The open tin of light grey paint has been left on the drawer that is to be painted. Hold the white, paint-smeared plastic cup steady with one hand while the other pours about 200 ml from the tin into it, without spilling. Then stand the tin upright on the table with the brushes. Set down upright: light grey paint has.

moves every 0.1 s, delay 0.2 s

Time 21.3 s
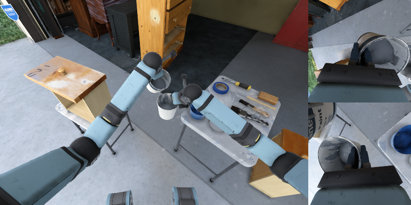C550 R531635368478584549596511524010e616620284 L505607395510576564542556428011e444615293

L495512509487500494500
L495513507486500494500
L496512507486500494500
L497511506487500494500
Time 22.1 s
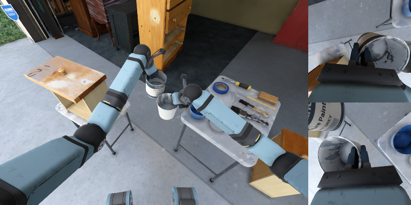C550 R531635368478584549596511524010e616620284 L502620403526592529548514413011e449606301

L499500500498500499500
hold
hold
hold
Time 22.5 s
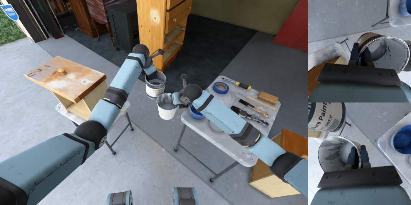C550 R531635368478584549596511525010e616620284 L501622403528593524548508413011e450604303

L500498499
hold
hold
hold
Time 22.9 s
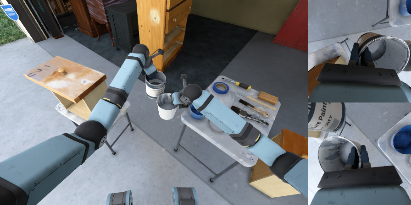C550 R531635368478584549596511524010e616620284 L501622403528593524548508413011e450604303

hold
hold
hold
hold
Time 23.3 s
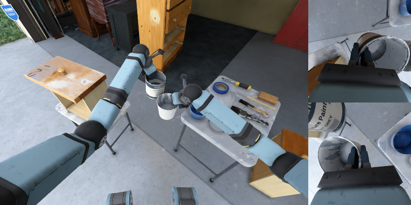C550 R531635368478584549596511524010e616620284 L501622403528593524548508413011e450604303

hold
hold
hold
hold
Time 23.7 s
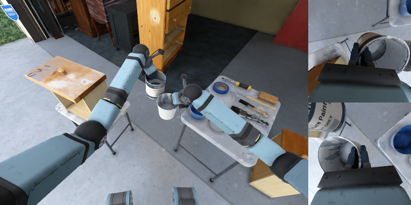C550 R531635368478584549596511524010e616620284 L501622403528593524548508413011e450604303

hold
hold
hold
R506499497500501500500 L500498499499499499500
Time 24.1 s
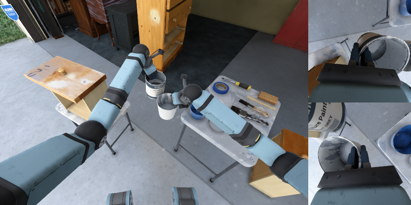C550 R531635368478584549596511524010e616620284 L501622403528593524548508413011e450604303

R514500495500503500500e508502491 L499498499499498499500
R526500491500505501500e517501483 L498498498499496499500
R538501488500507501500e527497478 L497499498499493499500
R546502485500509500500e532494473 L497500497499490499500
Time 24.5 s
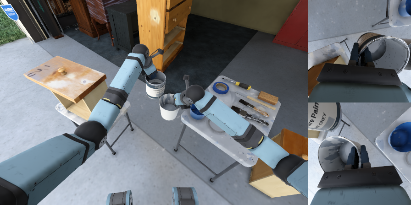C550 R535635367479584550597511521010e618620282 L501621403529593524550507414011e450604302

R550502483500509500500e534492470 L496500496498487499500
R552502482500510500500e535489468 L495500495497486499500e499506495
R552502482500510500500e535487468 L495500495498486499500
R552502483500510500500e534484468 L495500495498486498500
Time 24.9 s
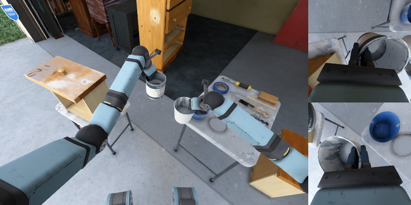C550 R556636360486584552599511508010e632618270 L499622402525593527564505424011e451606300

R552502483500510500500e532481468 L496501495498486498500
R552502483500510500500e531478468 L496500496498487499500
R552503483500510500500e530475468 L496500496498488499500
R551502482500510500500e529472469 L497500497498492499500
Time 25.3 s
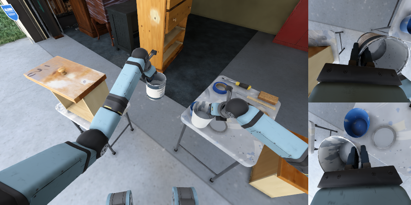C550 R580638353494584554599511493010e647611256 L497623400521593530579502439011e451609298

R552502482500510500500e528470470 L498499497499495499500
R551503483500509500500e525469471
R550504483500509500500e522467473
R547507484500509500500e518470476
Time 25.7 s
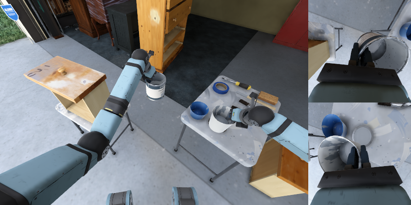C550 R603639346502584554597511478010e660599242 L496624399518593531586501449011e452610296

R543510485500509500500e513476479
R538515486500508500500e508483481
R534519488500506500500e504490483
R532520489500506500500
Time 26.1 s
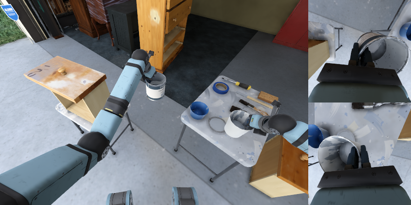C550 R623643339509584553593512465010e668586231 L496624399518593531586501449011e452611296

R530520489500506500500
R524519491500505500500
R518517493500503500500
R511514495500502500500
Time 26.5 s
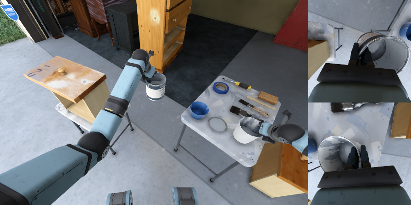C550 R637653334514584552590511457010e670583224 L496624399518593531586501449011e452611296

R505510498
R501506499
R500502499
R500502499
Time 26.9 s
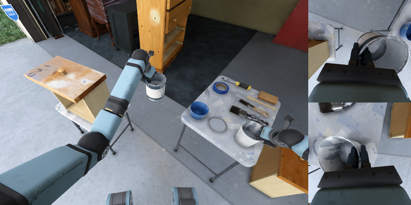C550 R642659333516584552588511455010e669584222 L496624399518593531586501449011e452611296

hold
hold
hold
hold
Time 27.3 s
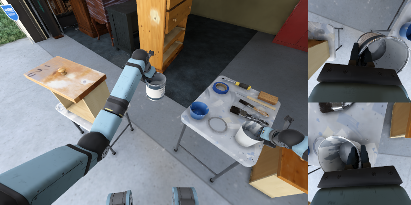C550 R642659333515584552588512455010e669584222 L496624399518593531586501449011e452611296

hold
R500501500500500499531
hold
hold
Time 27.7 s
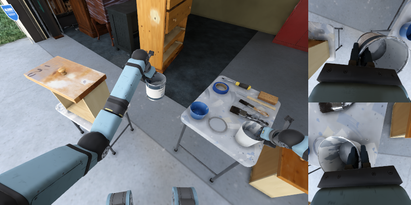C550 R642659333515584552588512455010e669584222 L496624399518593531586501449011e452611296

hold
R500497499
R499493497e501497497
R498485496e503492496
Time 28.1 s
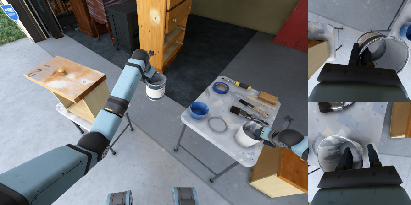C550 R642659333516584552588511455041e669585222 L496624399518593531586501449011e452611296

R496476494e507484496
R491470496e508483499
R482469500e506488504
R473471507499500500500e502499513
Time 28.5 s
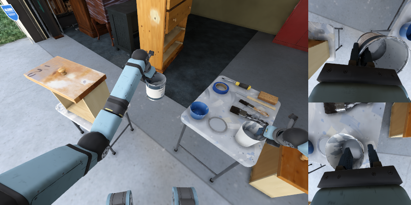C550 R640651331516584552588511455041e670580220 L496624399518593531586501449011e452611296

R464474514e497513522
R457477518499500501500e491524528
R455478520e486531531
R454478520e481535534
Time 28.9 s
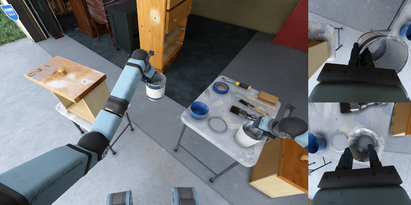C550 R627639335516585551588511455041e671580226 L496624399518593531586501449011e452611296

R454479520499500501500e477536536
R455479521e473535540
R454478521499500500500e470533542
R454478520e467529544
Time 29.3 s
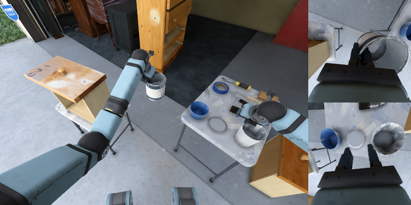C550 R606629344515586550588511454041e663595241 L496624399518593531586501449011e452611296

R454478520499500501500e465525545
R454479520e463521545
R454479520e462516545
R455478520499500501500e460512545
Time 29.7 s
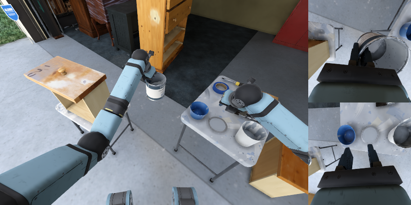C550 R585620353515586548588511454041e648609260 L496624399518593531586501449011e452611296

R455478520e459508545
R455480520e459504542
R455483520499500500500e458501539
R455487519
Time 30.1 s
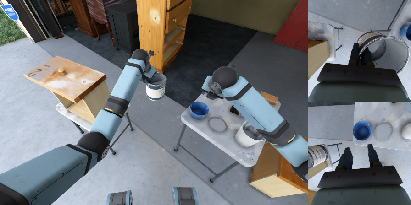C550 R565610362514587547588511454041e630614281 L496624399518593531586501449011e452611296

R457492519500499501500
R458496518500499501500
R459499518499500501500
R459501518
